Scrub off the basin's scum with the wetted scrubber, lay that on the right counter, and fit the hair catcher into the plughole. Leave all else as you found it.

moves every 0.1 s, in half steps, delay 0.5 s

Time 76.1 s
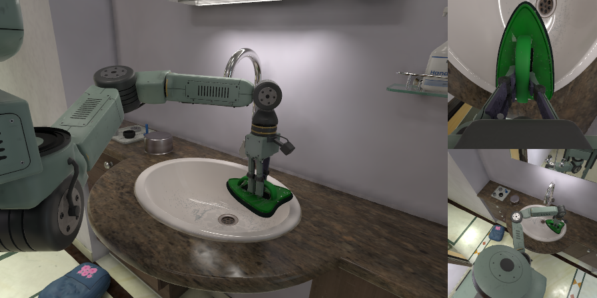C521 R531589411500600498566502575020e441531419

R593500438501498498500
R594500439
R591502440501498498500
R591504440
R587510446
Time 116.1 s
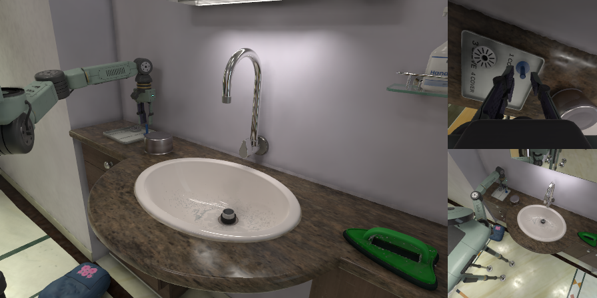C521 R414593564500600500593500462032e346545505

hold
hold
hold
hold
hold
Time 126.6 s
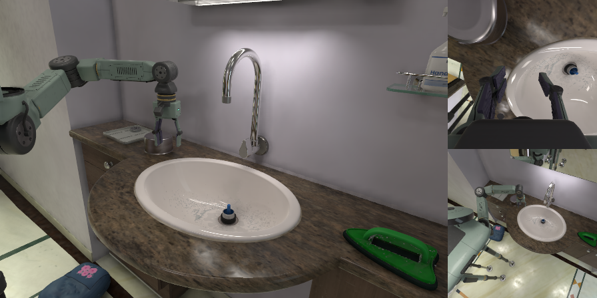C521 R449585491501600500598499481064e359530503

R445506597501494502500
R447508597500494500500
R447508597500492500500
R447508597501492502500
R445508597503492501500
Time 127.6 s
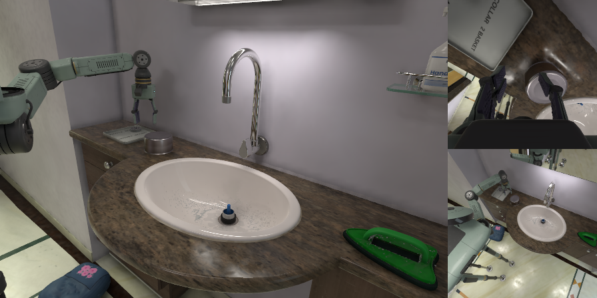C521 R418582541500600499600500497064e338535501

R449506596503494501500
R452508593502494499500
R470506558502496499500
R490502520503498501500
hold
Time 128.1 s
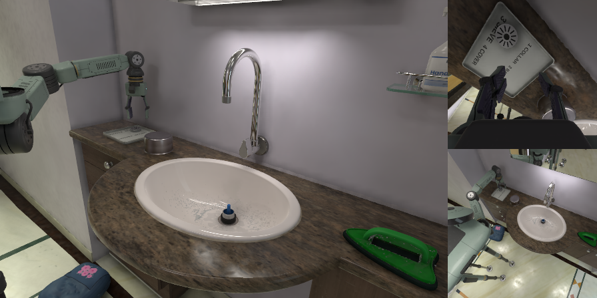C521 R403584567500600499600500503064e341538503

hold
R503500501
hold
R502514499
R502542499
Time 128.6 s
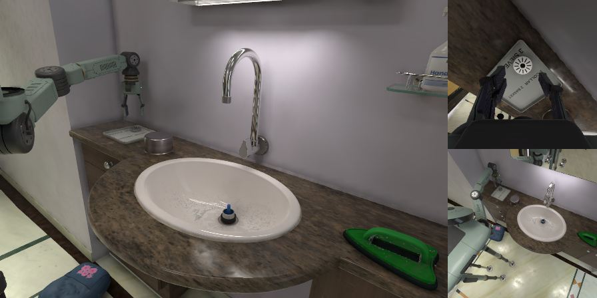C521 R396585579500600500600500506064e348540504

R500564500
R500568500
R500560500
R500548500
R502532499
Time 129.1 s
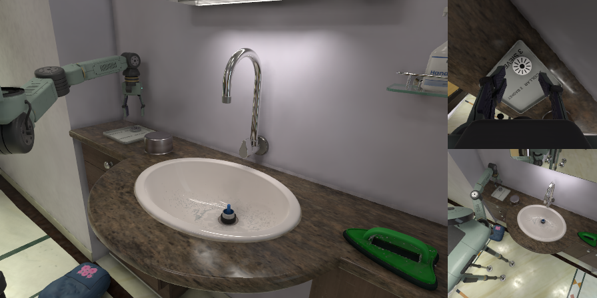C521 R396589579500600500600500506064e347542505

hold
hold
R498500501500500500481
R498500501
R500500500
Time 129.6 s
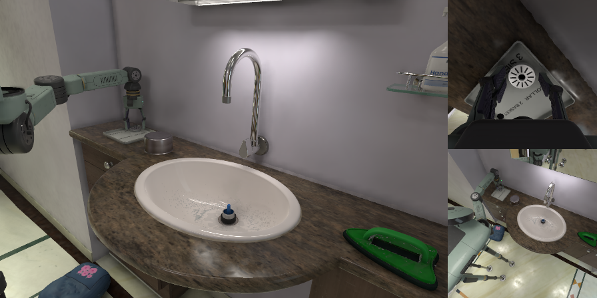C521 R396603579500600500600500506064e344549505

hold
hold
hold
R500500500500500500492
hold
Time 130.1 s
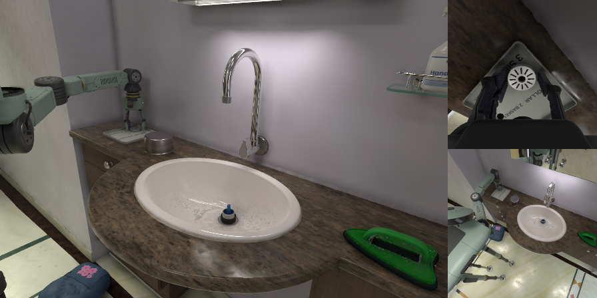C521 R396603579500600500600500506052e344549505

hold
hold
hold
R501460497
R505424496
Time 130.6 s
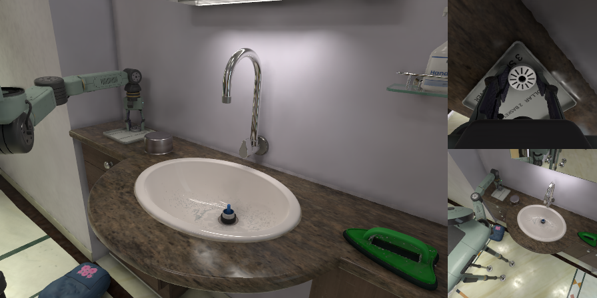C521 R396603579500600500600500506051e344549505

R509408489
R514422479
R523442461500502500500
R534460441500506500500
R543480423498508501500
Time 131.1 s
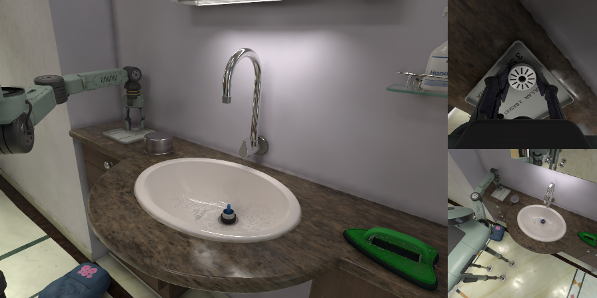C521 R396595579500600500600500506051e345545505

R551492408497508499500
R555500401497508499500
R556502398497510499500
R555500401498510501500
R555500401498508501500
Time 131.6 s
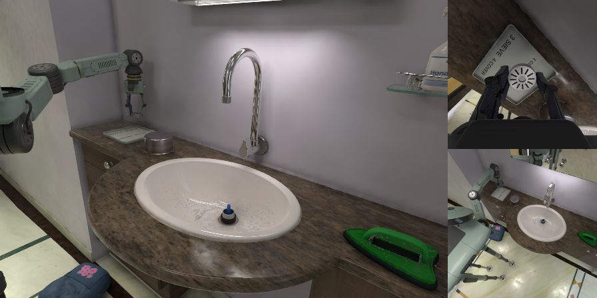C521 R404581566499600501600501503051e342537503

R558500398498508501500e508486498
R558502398497510499500e515486500
R556502400497510499500
R555500403497508499500
R558500400500508500500
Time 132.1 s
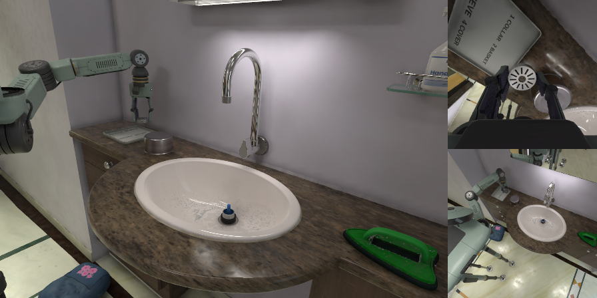C521 R418581540499600501600501494051e338535501

R558504400500510500500
R560512405497510499500
R562520411497510499500
R566530418498510501500
R570538423500512500500
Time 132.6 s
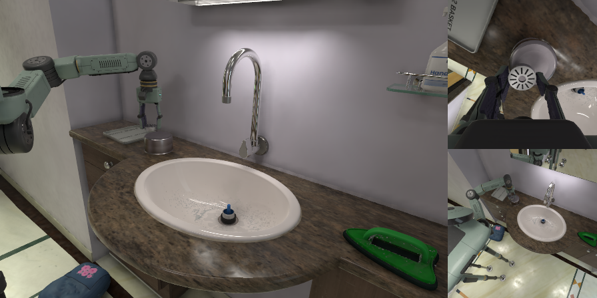C521 R433581513499600501599501486051e345531501

R571544427499512498500
R570546430499510498500
R569552432499510498500
R569558438499510498500
R565568446499508498500
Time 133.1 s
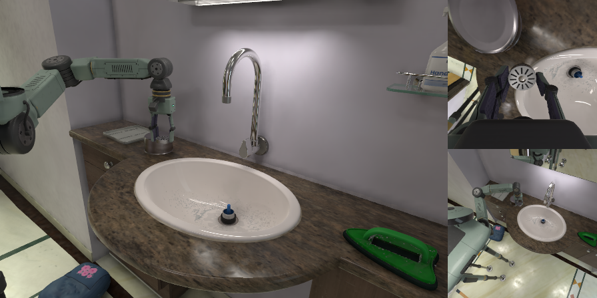C521 R451588489499600500597501476051e362532503

R563576453500508500500
R566578456499508498500
R568574462499506498500
R569562467501504497500
R574548470
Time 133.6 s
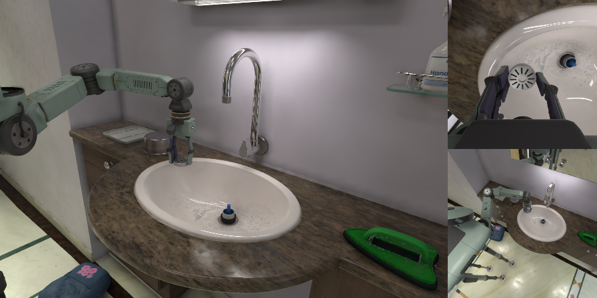C521 R469603472499600500595501468051e384538502

R581530476
R586518479
R584516482
R577518484
R553528489
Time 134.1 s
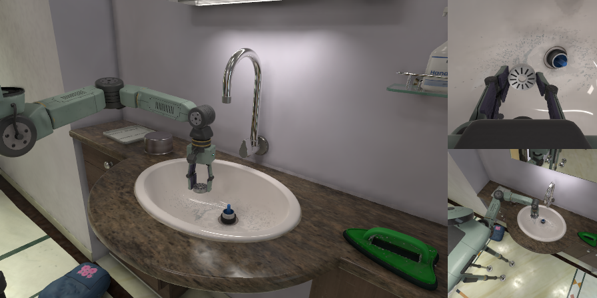C521 R488621461499600500593501463051e405549495

R528536495499502498500
R509524501
R502508499500500500500
R500500500
hold
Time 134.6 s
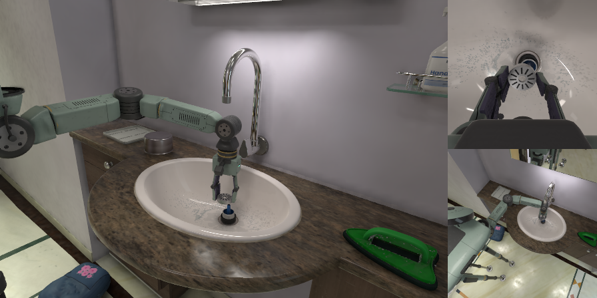C521 R508627456499600500593501463051e423555483

hold
hold
R500502500
R500506500
R500510500
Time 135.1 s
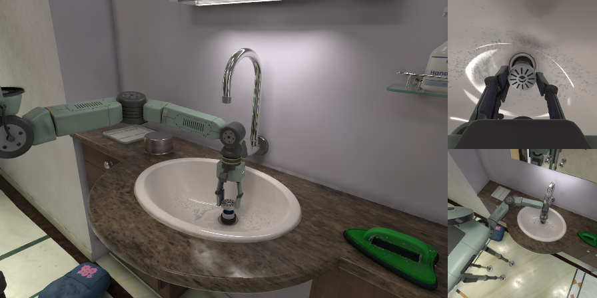C521 R509630456500600500593500462051e424557482

R500510500
R500510500
R500508500
R500508500
R500510500
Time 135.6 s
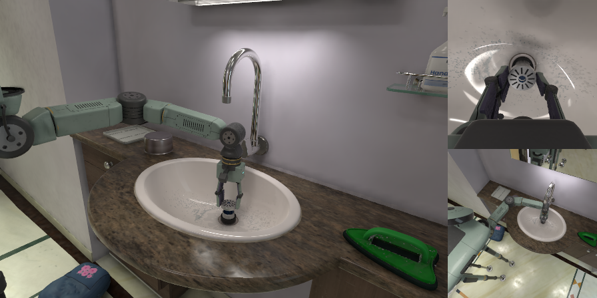C521 R509632456499600500593500463051e424557482

R500510500
R500510500
R500510500
R500510500
R500510500
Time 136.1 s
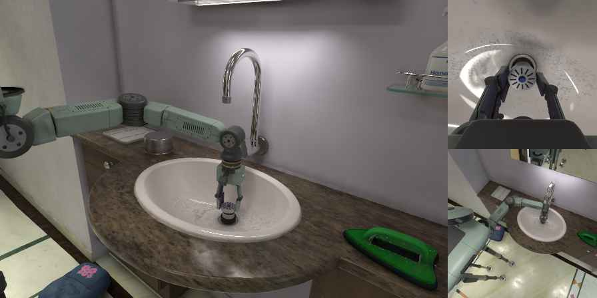C521 R509634456500600500593500463051e424558482

R500510500
R500510500
R500510500
R500508500
R500500500
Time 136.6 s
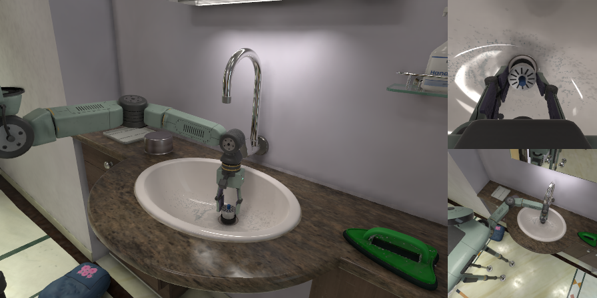C521 R509637456499600500593500463051e424560482

hold
hold
hold
hold
hold
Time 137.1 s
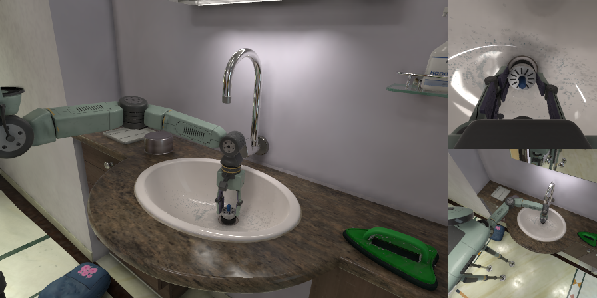C521 R509638456500600500593500463051e424561482

R500500500500500500512
R500498500
hold
R500496500
R500496500
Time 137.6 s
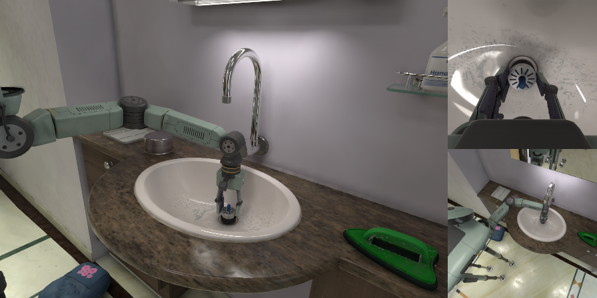C521 R509638456500600500593500463051e424561482

R500490500
R496466501
R488442502500500500527
R464438505
R437450505
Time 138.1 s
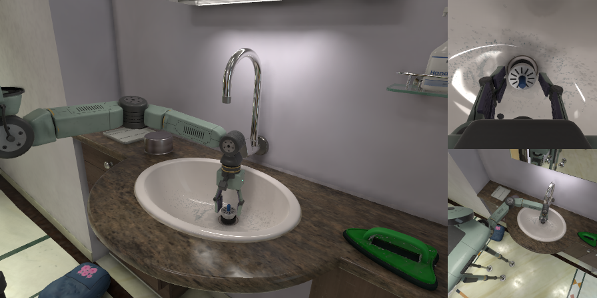C521 R509637456500600500593500463064e424560482

R414460506
R403462506500500500540
R401456504500500500533
R404446501
R413436496
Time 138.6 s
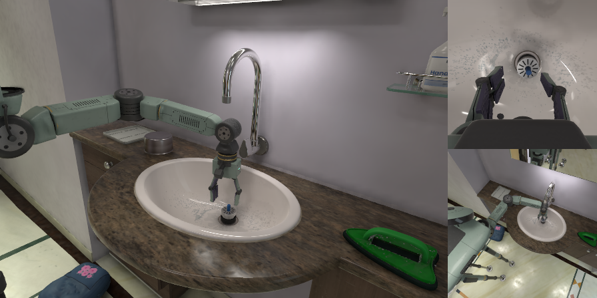C521 R502625457500600500593500463079e417552488

R418426494
R422422493
R422420493
R422420493
R429426493
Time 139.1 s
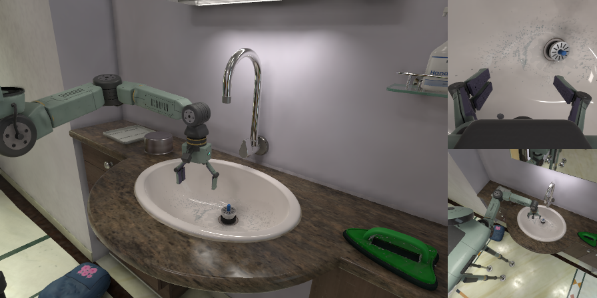C521 R477612457501600501593499463120e396542499

R455454496
hold
R500500500
R502500499499500503500
hold
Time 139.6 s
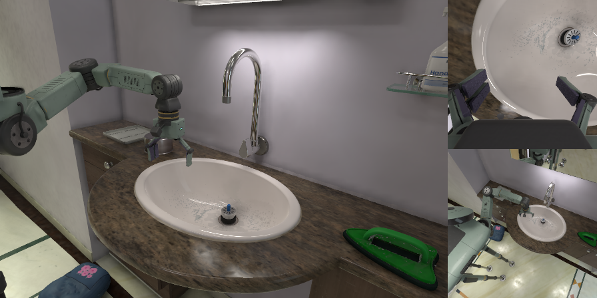C521 R456591456501600501593499462120e378531501

hold
hold
hold
hold
hold
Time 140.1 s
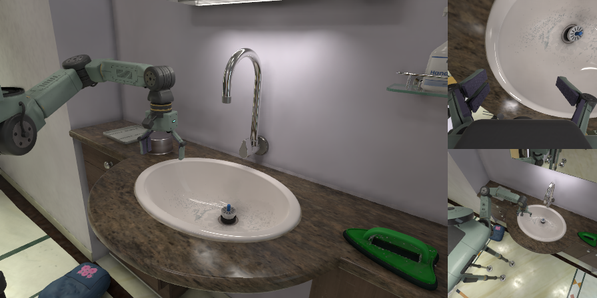C521 R454589455500600500593500462120e376530501

hold
hold
hold
hold
hold
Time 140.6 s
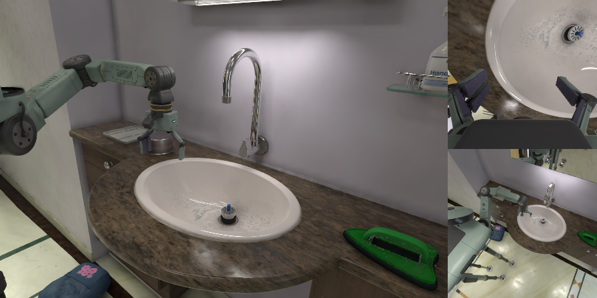C521 R454589455500600500593500462120e376530501

hold
hold
hold
hold
hold
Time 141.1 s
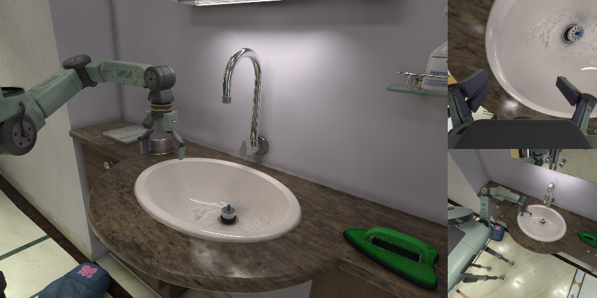C521 R454589455500600500593500462120e376530501

hold
hold
hold
hold
hold
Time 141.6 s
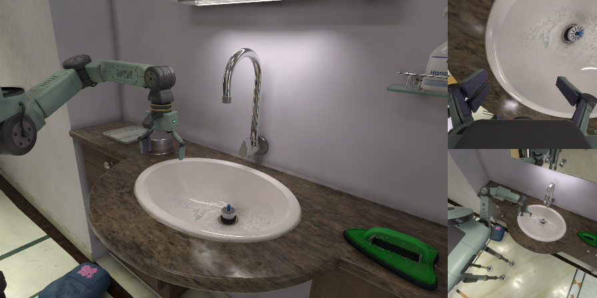C521 R454589455500600500593500462120e376530501

done
